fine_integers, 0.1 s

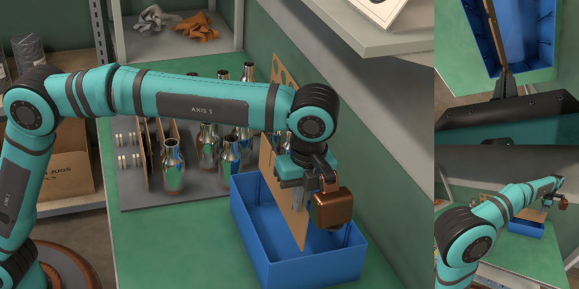R 743 -373 221, -1 3 -100, 100 1 0, 2. Base. Camera 389 -1082 937, 20 78 -59, 97 -25 0
74327,-37325,22140,-21948,-22100,-306,182,0,0,0

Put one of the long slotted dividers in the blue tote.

74356,-37717,20678,-21943,-22113,-320,36,-6,1,1
